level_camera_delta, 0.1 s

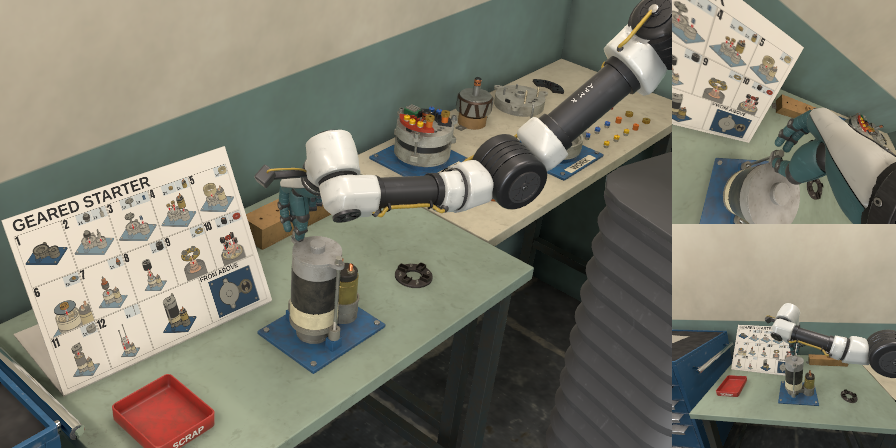R -23 900 1327, 0 100 0, -38 0 93, 15, tips 15 33 124, 24 63 125, 6 62 126, -10 41 58, -21 40 53. Base. Camera 1107, 3 56 83, 100 -5 0

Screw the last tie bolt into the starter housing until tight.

R501501501500449500501t500499500i500499500m500500500r500499505l500499504 B500500500
